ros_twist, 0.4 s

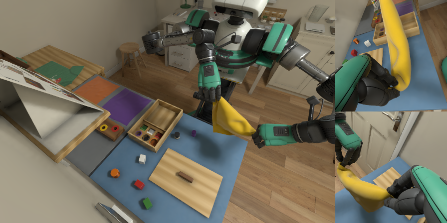R 467 87 1108, -14 26 -96, 90 44 -1, 0, tips 14 43 125, 22 53 126, 3 52 125, -13 47 122, -28 48 110. L 477 293 997, -22 -9 -97, -33 94 -1, 0, tips 16 -38 125, 22 -51 126, 3 -47 126, -12 -47 122, -27 -49 109. Base. Camera 919 162 1534, -53 -36 -77, -53 85 -3

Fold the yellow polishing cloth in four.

right_twist: {linear: {x: 0.000, y: -0.002, z: 0.007}, angular: {x: -0.07, y: -0.05, z: -0.01}}
right_gripper: {position: 0.000}
right_thumb: {thumb_x: 0.000, thumb_y: 0.000, thumb_z: 0.000}
right_index: {index_x: 0.000, index_y: 0.000, index_z: 0.000}
right_middle: {middle_x: 0.000, middle_y: 0.000, middle_z: 0.000}
right_ring: {ring_x: 0.000, ring_y: 0.000, ring_z: 0.000}
right_little: {little_x: 0.000, little_y: 0.000, little_z: 0.000}
left_twist: {linear: {x: -0.001, y: -0.003, z: -0.014}, angular: {x: 0.00, y: 0.02, z: 0.04}}
left_gripper: {position: 0.000}
left_thumb: {thumb_x: 0.000, thumb_y: 0.000, thumb_z: 0.000}
left_index: {index_x: 0.000, index_y: 0.000, index_z: 0.000}
left_middle: {middle_x: 0.000, middle_y: 0.000, middle_z: 0.000}
left_ring: {ring_x: 0.000, ring_y: 0.000, ring_z: 0.000}
left_little: {little_x: 0.000, little_y: 0.000, little_z: 0.000}
cmd_vel: {linear: {x: 0.000, y: 0.000}, angular: {z: 0.000}}
